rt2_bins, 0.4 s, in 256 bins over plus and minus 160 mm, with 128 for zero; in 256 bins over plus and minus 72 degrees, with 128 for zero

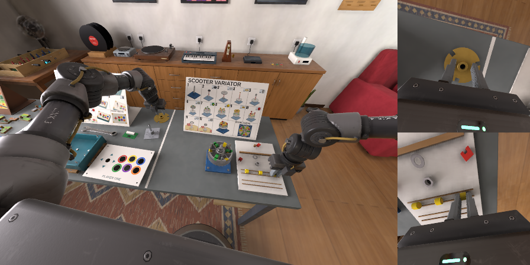R 445 -269 29, 0 0 -100, 7 -100 0, 13. L 730 384 44, 34 3 -94, 8 -100 0, 36. Base. Camera 127 15 591, 65 13 -75, 19 -98 0

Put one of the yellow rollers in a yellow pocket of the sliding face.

0 129 137 146 128 128 123 255 128 128 128 128 128 128 172 128 128 128
